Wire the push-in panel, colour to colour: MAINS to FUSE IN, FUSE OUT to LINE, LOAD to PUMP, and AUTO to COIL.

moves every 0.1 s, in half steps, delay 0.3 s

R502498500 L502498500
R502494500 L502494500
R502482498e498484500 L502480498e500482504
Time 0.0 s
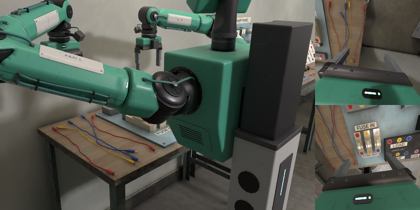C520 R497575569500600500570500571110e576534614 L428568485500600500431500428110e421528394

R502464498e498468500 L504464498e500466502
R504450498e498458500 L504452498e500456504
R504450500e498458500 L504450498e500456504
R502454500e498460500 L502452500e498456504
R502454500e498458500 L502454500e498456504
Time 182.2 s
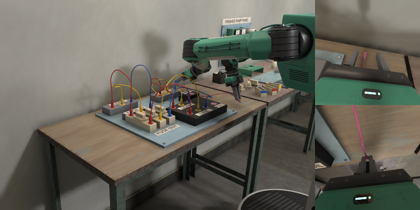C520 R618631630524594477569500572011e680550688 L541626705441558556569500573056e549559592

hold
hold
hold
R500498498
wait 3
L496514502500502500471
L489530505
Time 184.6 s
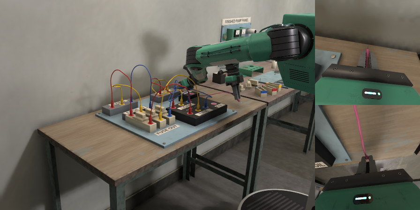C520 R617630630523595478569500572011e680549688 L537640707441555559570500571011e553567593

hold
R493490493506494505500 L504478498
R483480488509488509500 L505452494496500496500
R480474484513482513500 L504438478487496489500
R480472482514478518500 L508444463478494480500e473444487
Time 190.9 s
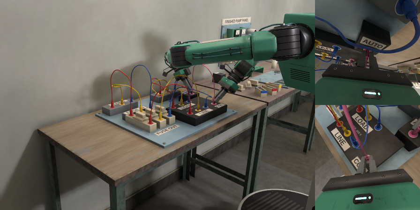C520 R580626608437575483473499596011e673556683 L554623642549583473549500587011e533560566

R502502498 L502502498
R502498498 L502498498
hold
hold
R502498498500500498516 L502498500502500502516
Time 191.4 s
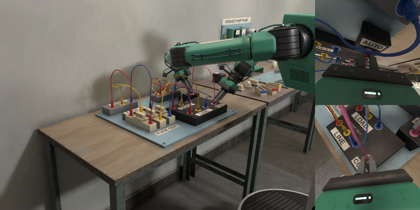C520 R580627608438577483473500596011e673556683 L554624642549582472549500587011e533561566

hold
hold
hold
R506494501 L502492500502500504500
R512488503 L498484502505500509500e494480495
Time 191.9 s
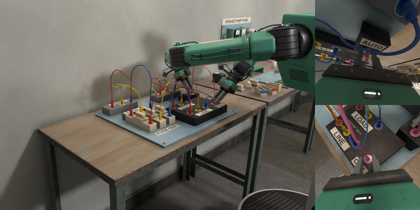C520 R580627608439578483473500596027e672555683 L554624642549583473549500587027e533560565

R518482504 L496478504509500513500e492478495
R520478504 L494474503508500517500e493478493
R520476504 L493472505508500517500
R520478504 L491472505510500517500
R516474504 L494464503509500513500
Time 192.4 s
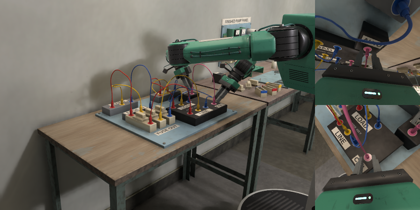C520 R582624608439578483473500596027e673553684 L553621642542587477549500587027e531557564

R510470501 L500448502
R508462499 L502426500502500502500
R516456498 L502406498500500502500e496454500
R529454491 L500392500502500504500
R538460484 L500388500503500508500
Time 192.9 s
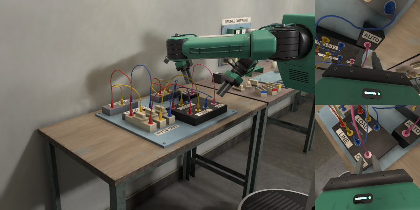C520 R586617609439578483473500596027e676548686 L551610643533593482549500587027e529551561

R539468474e504478502 L500390500505500509500
R538472468e498484500 L500392498505500511500
R536472466 L500392498505500511500
R536472464 L506392499505500511500e506450503
R534466465 L524420497505500511500e506456505
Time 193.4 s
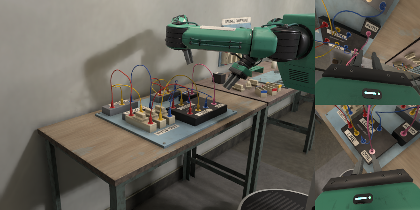C520 R593607605439578483473500596027e678541688 L550582644527595485549500587027e528538559

R536466466 L549474489507500513500e502478500
R534464467 L562528486507500513500
R531462469 L562564484507500511500
R527468477 L560584484507500511500
R518478486 L558590482507500513500
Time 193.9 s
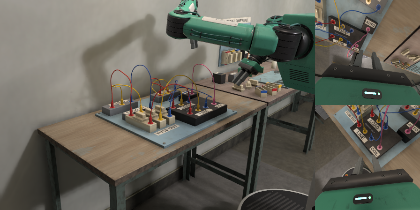C520 R602599596439578483474500596027e676537686 L557565642516598491549500587027e528527558

R511490493 L563586478507500513500e500528504
L567580475509500513500
L563560474507500511500
L557536476503500506500
L540514484502500504500
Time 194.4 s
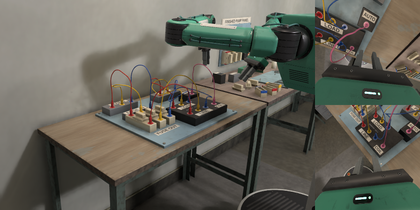C520 R607593592439578483474500596027e674533685 L572587637505600497548500588027e527534557

L519504492
hold
hold
hold
hold
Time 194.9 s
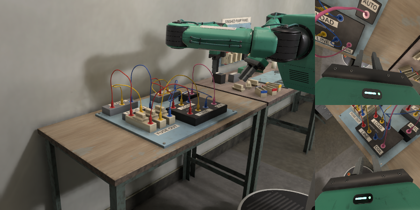C520 R607593592439578483473500596027e674533685 L582594633499600500548500588027e528537559

hold
hold
hold
hold
hold
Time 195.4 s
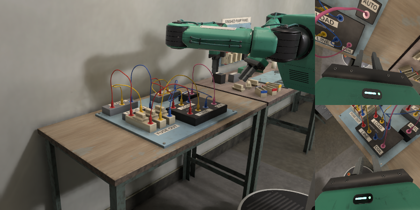C520 R607593592439578483473500596027e674533685 L582594633500600500548500587027e528537559

hold
hold
hold
hold
hold
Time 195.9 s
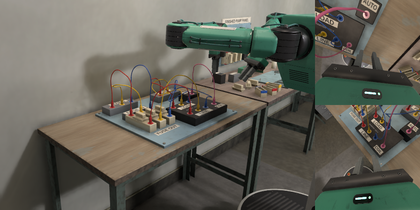C520 R607593592439578483473500596027e674533685 L582594633500600500548500587027e528537559

done
